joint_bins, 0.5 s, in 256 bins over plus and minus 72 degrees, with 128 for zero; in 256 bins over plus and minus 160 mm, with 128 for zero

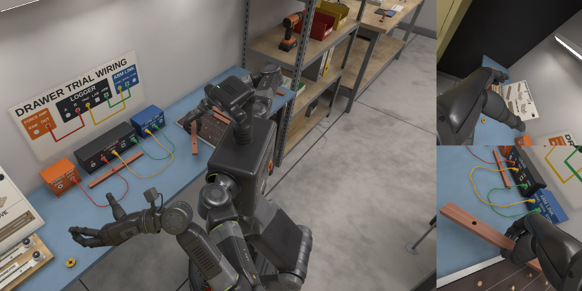R joints 95 91 -111 124 79 -37 7, 360 -324 882, -3 8 -100, 88 48 1, 22, tips 16 27 125, 21 63 126, 4 63 125, -12 63 121, -28 59 109. L joints 101 132 -44 143 -100 62 -48, 256 455 1309, 96 -23 -14, -22 -97 9, 96, tips 15 12 123, 21 -106 124, 4 -106 125, -13 -107 122, -28 -104 102. Torso joints 289. Base. Camera -199 741 1994, 26 -65 -71, -93 -37 0

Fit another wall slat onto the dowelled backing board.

134 134 122 139 86 117 191 18 128 128 128 128 128 128 128 128 128 128 128 128 128 128 128 128 128 129 127 129 129 128 255 128 128 128 128 128 128 128 128 128 128 128 128 128 128 128 126 128 128 128
